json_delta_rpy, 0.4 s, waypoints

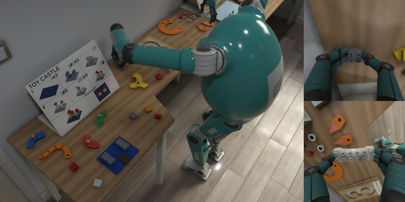R 366 -418 128, -1 0 -100, -92 40 1, 90, tips 0 -55 146, 12 52 147, -12 52 147. L 609 161 22, 0 0 -100, -99 14 0, 26, tips 0 23 145, 12 -20 147, -12 -21 146. Base. Camera -289 1073 1195, 38 -52 -77, -80 -59 1

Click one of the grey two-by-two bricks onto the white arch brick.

{"right": {"position": {"x": -4.5, "y": 119.4, "z": 0.0}, "rotation": {"roll": -0.1, "pitch": -0.1, "yaw": -18.8}, "grip": 0.60, "thumb": {"thumb_x": 0.0, "thumb_y": 19.6, "thumb_z": 0.0}, "index": {"index_x": 0.0, "index_y": -15.6, "index_z": 0.1}, "middle": {"middle_x": 0.0, "middle_y": -14.4, "middle_z": 0.1}}, "left": {"position": {"x": -40.2, "y": 19.1, "z": 92.7}, "rotation": {"roll": -0.2, "pitch": 0.1, "yaw": 27.3}, "grip": 0.09, "thumb": {"thumb_x": 0.0, "thumb_y": -17.2, "thumb_z": -6.1}, "index": {"index_x": 0.0, "index_y": 13.2, "index_z": -4.3}, "middle": {"middle_x": 0.0, "middle_y": 13.0, "middle_z": -4.0}}, "base": {"forward": -0.2, "left": 0.0, "turn_left": 0.0}}
